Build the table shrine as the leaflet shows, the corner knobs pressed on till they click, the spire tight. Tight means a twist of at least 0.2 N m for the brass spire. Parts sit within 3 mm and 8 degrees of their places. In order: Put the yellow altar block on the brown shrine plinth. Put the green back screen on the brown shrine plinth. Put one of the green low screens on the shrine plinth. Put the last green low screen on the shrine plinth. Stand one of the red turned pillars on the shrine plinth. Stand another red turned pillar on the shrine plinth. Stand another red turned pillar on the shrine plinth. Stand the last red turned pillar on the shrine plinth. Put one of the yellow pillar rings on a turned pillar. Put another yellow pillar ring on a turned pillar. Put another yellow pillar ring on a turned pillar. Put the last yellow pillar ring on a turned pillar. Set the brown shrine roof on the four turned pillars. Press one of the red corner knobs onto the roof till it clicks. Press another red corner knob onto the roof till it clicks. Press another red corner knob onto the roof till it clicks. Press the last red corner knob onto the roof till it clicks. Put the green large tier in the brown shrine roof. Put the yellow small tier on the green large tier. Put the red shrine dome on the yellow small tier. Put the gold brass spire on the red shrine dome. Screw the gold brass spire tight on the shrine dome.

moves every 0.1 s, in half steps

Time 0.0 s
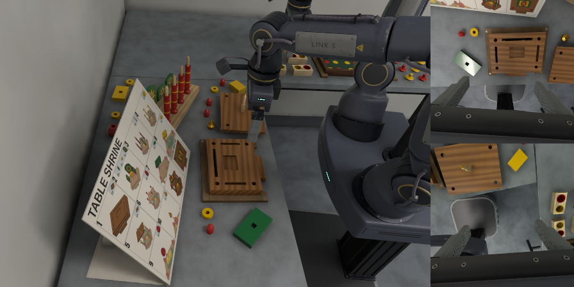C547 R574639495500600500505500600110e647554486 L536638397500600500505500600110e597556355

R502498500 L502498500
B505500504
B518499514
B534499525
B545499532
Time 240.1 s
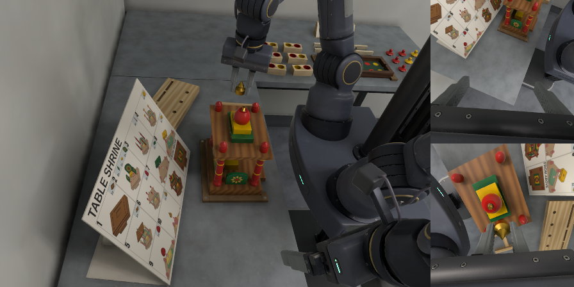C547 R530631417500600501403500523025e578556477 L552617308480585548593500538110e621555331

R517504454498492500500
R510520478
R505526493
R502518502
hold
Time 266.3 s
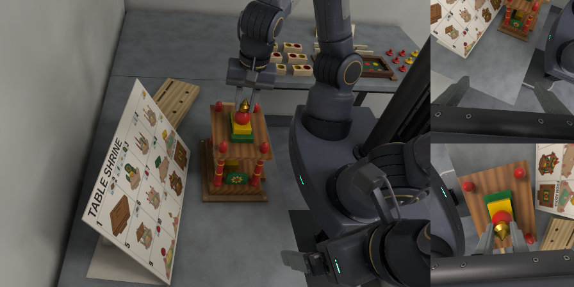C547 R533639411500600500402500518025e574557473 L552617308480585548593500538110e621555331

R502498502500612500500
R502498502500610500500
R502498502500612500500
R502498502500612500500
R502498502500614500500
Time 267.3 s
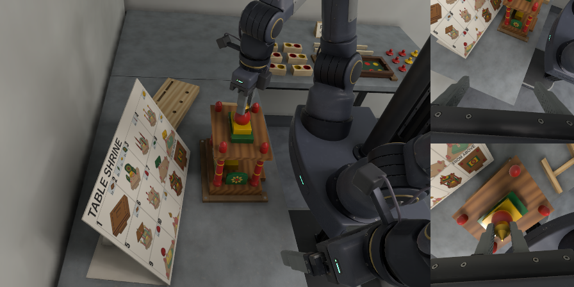C547 R533639411500600500554500584025e581554467 L552617308480585548593500538110e621555331

R503498504500612500500
R502498502500614500500
R502498502500614500500
R502498502500608500500
R500498502500590500500
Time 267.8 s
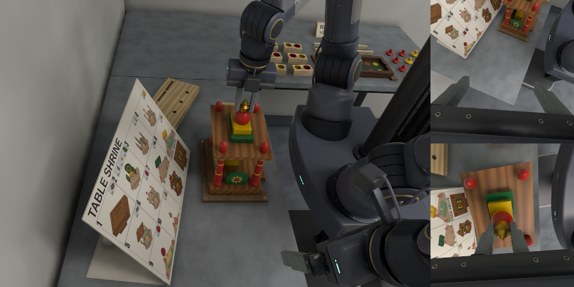C547 R533639411500600500600500499025e584552464 L552617308480585548593500538110e621555331

R502498502500566500500
R502498502500536500500
hold
hold
R503498504500500500512
hold
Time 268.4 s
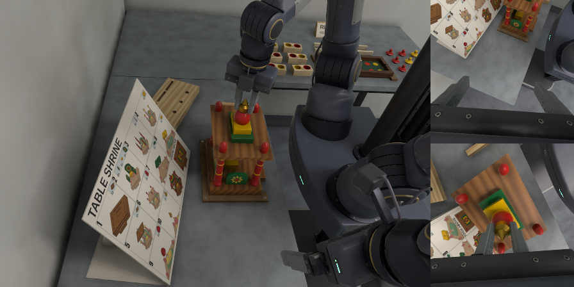C547 R533639411500600500591500459025e585552462 L552617308480585548593500538110e621555331

hold
hold
hold
R500498502
R500498502500496500500
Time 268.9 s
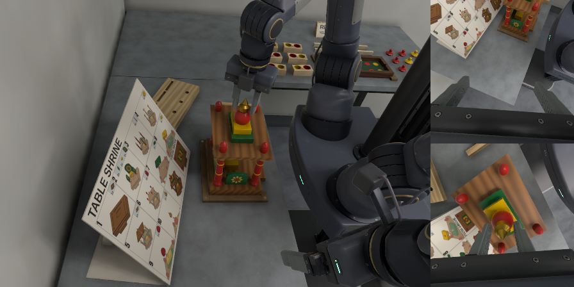C547 R533639411500600500592500460037e585552463 L552617308480585548593500538110e621555331

R502500502500478500500
R502500502500452500500
R502498502500422500500
R502498502500400500500
R502498502500392500500
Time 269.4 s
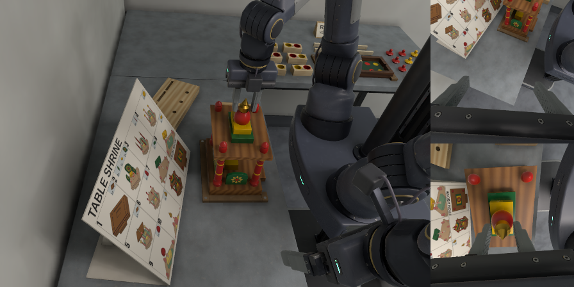C547 R533639411500600500599500510037e583553464 L552617308480585548593500538110e621555331

R503498504500388500500
R501498504500388500500
R502500502500388500500
R502500502500388500500
R502500502500388500500
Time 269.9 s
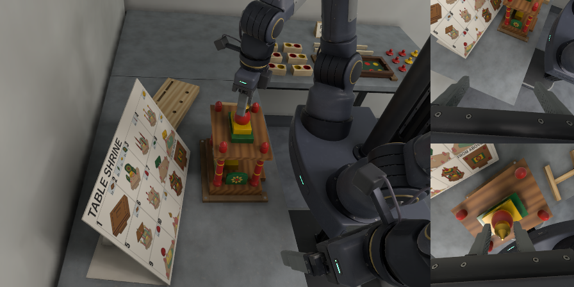C547 R533639411500600500533500595037e580554468 L552617308480585548593500538110e621555331

R503498504500388500500
R502498502500388500500e481508516
R502498502500388500500
R500500502500386500500
R502500502500388500500
